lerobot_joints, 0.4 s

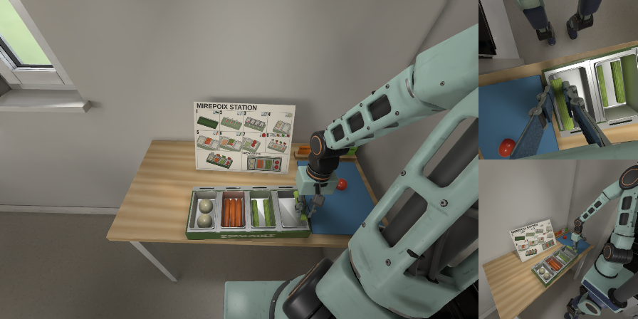R joints 51 21 41 137 -26 35 10, 316 -80 980, -9 -1 -100, -1 100 0, 20. Torso joints 445. Base. Camera -1 135 1580, 67 -1 -74, -1 -100 0
{"j1.pos": 51.3, "j2.pos": 20.7, "j3.pos": 40.6, "j4.pos": 137.1, "j5.pos": -26.3, "j6.pos": 34.9, "j7.pos": 10.0, "grip.pos": 14, "t1.pos": 444.9, "forward.pos": 0.0, "left.pos": 0.0, "turn_left.pos": 0.0}

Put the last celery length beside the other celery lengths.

{"j1.pos": 35.6, "j2.pos": 23.2, "j3.pos": 44.2, "j4.pos": 134.3, "j5.pos": -23.5, "j6.pos": 39.7, "j7.pos": 26.7, "grip.pos": 11, "t1.pos": 444.5, "forward.pos": 0.0, "left.pos": 0.0, "turn_left.pos": 0.0}
